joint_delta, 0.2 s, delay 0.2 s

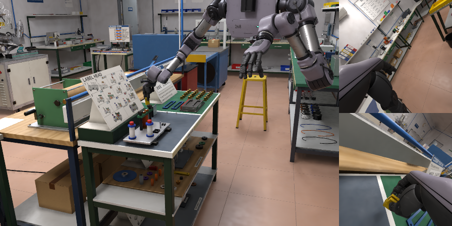R joints -34 50 85 14 -73 127, 169 -691 893, -2 -4 -100, -38 -92 4, 13, tips 15 32 124, 22 60 126, 5 60 125, -12 42 56, -27 39 52. L joints 14 27 138 -160 104 -171, 438 230 1195, 13 16 -98, -99 11 -12, 96, tips 15 12 123, 26 -105 124, 5 -106 125, -16 -106 122, -40 -102 103. Torso joints 627. Base. Camera 1514 829 1424, -68 -67 -30, -69 72 -2

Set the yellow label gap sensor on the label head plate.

R487459675416389466488t503520493i499489496m500490496r500500500l500501499 B500500500
